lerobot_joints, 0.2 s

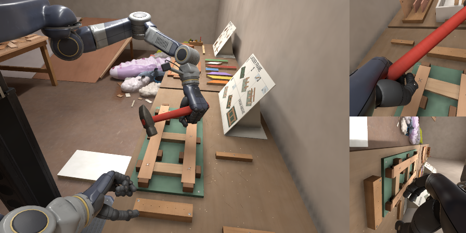R joints 82 97 -121 108 -12 37 11, 421 -212 134, 71 33 -62, -42 91 0, 46, tips 15 16 124, 24 77 125, 6 77 125, -10 40 66, -22 39 60. L joints 37 96 -102 79 123 -49 -12, 531 70 167, -26 -16 -95, -67 74 5, 0, tips 35 -65 102, 21 -42 64, 5 -40 64, -10 -37 60, -22 -34 57. Torso joints 544. Base. Camera 542 -497 573, -7 83 -55, 99 10 3
{"right_j1.pos": 82.5, "right_j2.pos": 96.6, "right_j3.pos": -120.8, "right_j4.pos": 108.5, "right_j5.pos": -12.4, "right_j6.pos": 37.0, "right_j7.pos": 11.3, "right_grip.pos": 48, "right_thumb_x.pos": 14.9, "right_thumb_y.pos": 16.3, "right_thumb_z.pos": 124.1, "right_index_x.pos": 23.8, "right_index_y.pos": 77.1, "right_index_z.pos": 125.0, "right_middle_x.pos": 6.3, "right_middle_y.pos": 77.3, "right_middle_z.pos": 125.1, "right_ring_x.pos": -9.9, "right_ring_y.pos": 40.3, "right_ring_z.pos": 66.2, "right_little_x.pos": -21.7, "right_little_y.pos": 39.0, "right_little_z.pos": 59.8, "left_j1.pos": 37.3, "left_j2.pos": 96.4, "left_j3.pos": -101.5, "left_j4.pos": 79.3, "left_j5.pos": 123.0, "left_j6.pos": -49.1, "left_j7.pos": -12.3, "left_grip.pos": 0, "left_thumb_x.pos": 34.5, "left_thumb_y.pos": -64.9, "left_thumb_z.pos": 102.2, "left_index_x.pos": 20.7, "left_index_y.pos": -41.9, "left_index_z.pos": 63.7, "left_middle_x.pos": 4.7, "left_middle_y.pos": -40.3, "left_middle_z.pos": 64.1, "left_ring_x.pos": -9.8, "left_ring_y.pos": -36.8, "left_ring_z.pos": 60.1, "left_little_x.pos": -22.2, "left_little_y.pos": -34.2, "left_little_z.pos": 57.3, "t1.pos": 544.3, "forward.pos": 0.0, "left.pos": 0.0, "turn_left.pos": 0.0}

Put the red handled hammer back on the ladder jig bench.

{"right_j1.pos": 82.5, "right_j2.pos": 96.9, "right_j3.pos": -120.6, "right_j4.pos": 108.7, "right_j5.pos": -12.2, "right_j6.pos": 37.1, "right_j7.pos": 11.5, "right_grip.pos": 48, "right_thumb_x.pos": 15.1, "right_thumb_y.pos": 17.0, "right_thumb_z.pos": 124.3, "right_index_x.pos": 23.8, "right_index_y.pos": 77.7, "right_index_z.pos": 124.7, "right_middle_x.pos": 6.3, "right_middle_y.pos": 76.9, "right_middle_z.pos": 125.1, "right_ring_x.pos": -10.0, "right_ring_y.pos": 40.6, "right_ring_z.pos": 66.3, "right_little_x.pos": -21.2, "right_little_y.pos": 38.9, "right_little_z.pos": 59.1, "left_j1.pos": 37.4, "left_j2.pos": 93.5, "left_j3.pos": -98.8, "left_j4.pos": 78.6, "left_j5.pos": 123.0, "left_j6.pos": -47.4, "left_j7.pos": -21.6, "left_grip.pos": 0, "left_thumb_x.pos": 34.5, "left_thumb_y.pos": -65.7, "left_thumb_z.pos": 101.2, "left_index_x.pos": 21.0, "left_index_y.pos": -43.0, "left_index_z.pos": 59.7, "left_middle_x.pos": 4.5, "left_middle_y.pos": -42.2, "left_middle_z.pos": 62.1, "left_ring_x.pos": -10.8, "left_ring_y.pos": -43.5, "left_ring_z.pos": 52.6, "left_little_x.pos": -22.3, "left_little_y.pos": -41.3, "left_little_z.pos": 47.5, "t1.pos": 542.3, "forward.pos": -0.1, "left.pos": 0.1, "turn_left.pos": 0.0}
